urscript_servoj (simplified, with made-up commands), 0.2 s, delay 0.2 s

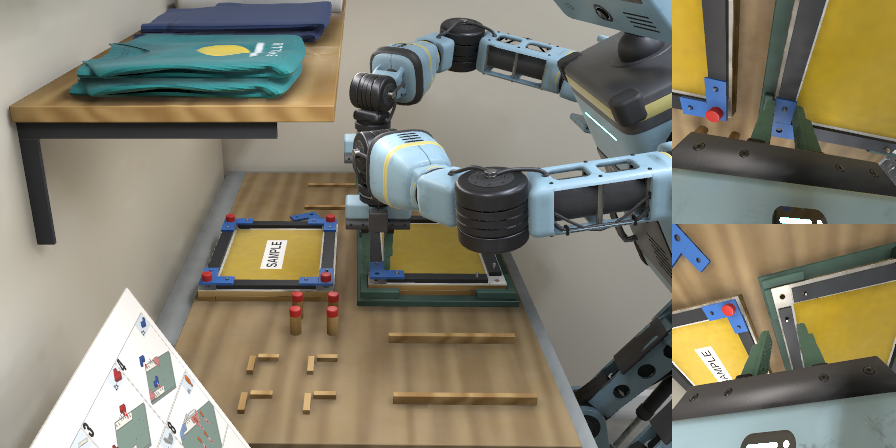R joints 131 36 -107 95 -80 80 -34, 542 -190 119, 0 0 -100, -100 0 0, 35. L joints 111 12 -87 80 83 -89 -22, 538 15 68, 0 -1 -100, -100 1 0, 25. Torso joints 390. Base. Camera 587 1230 655, 2 -92 -39, -100 -2 -1
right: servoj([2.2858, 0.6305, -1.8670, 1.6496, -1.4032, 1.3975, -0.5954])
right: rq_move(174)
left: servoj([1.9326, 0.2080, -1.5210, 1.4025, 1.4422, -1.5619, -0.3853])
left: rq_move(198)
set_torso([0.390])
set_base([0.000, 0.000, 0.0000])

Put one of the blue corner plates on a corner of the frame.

right: rq_move(158)
left: servoj([1.9314, 0.2081, -1.5218, 1.4025, 1.4411, -1.5606, -0.3853])
left: rq_move(163)
set_base([0.000, 0.000, 0.0002])
